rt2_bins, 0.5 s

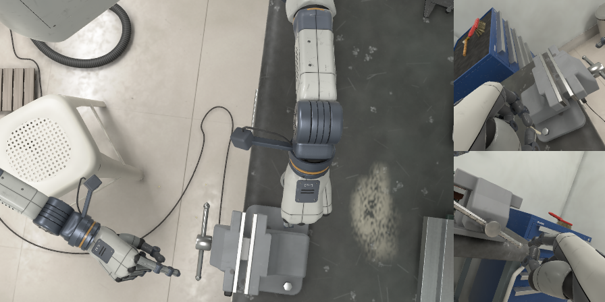R 508 -191 858, 57 44 -70, 76 4 64, 0, tips 32 78 95, 28 110 121, 6 40 64, -10 38 59, -22 37 55. L 563 75 1012, 1 -1 -100, -79 61 -1, 0, tips 17 -36 106, 19 -54 108, 6 -45 65, -10 -42 57, -22 -41 53. Camera 488 -2 1831, -7 5 -100, 61 79 0

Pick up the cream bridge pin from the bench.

0 128 128 128 128 128 128 255 128 128 128 128 128 128 128 128 128 128 128 128 128 128 128 151 53 131 128 128 107 255 128 128 129 128 128 128 128 128 130 128 128 130 128 128 128
